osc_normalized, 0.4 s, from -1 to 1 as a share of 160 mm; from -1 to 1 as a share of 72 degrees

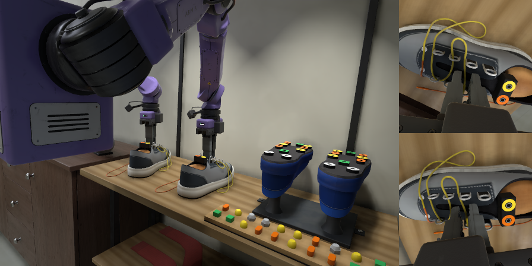R 524 -103 910, 0 -4 -100, -99 -10 0, 13. L 506 176 909, 1 -3 -100, -90 -43 0, 13. Base. Camera -131 -578 1124, 77 61 -17, 63 -78 5

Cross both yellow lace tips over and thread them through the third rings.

[0.007, 0.030, 0.114, 0.025, 0.003, -0.033, 0.73, -0.013, 0.028, 0.115, 0.022, 0.006, -0.031, 0.73, 0.000, 0.000, 0.000]
